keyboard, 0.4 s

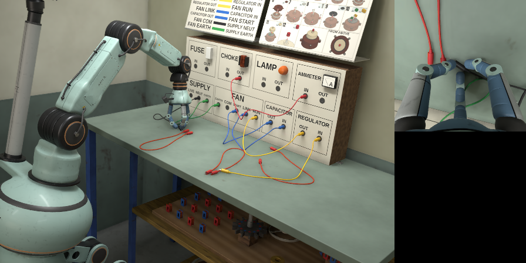R -30 611 1778, 7 98 -18, -34 19 92, 19, tips 0 -17 146, 15 9 147, -15 9 147. Base. Camera 630, 2 34 94, 100 -7 0

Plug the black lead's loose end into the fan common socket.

> d1 f2 s2
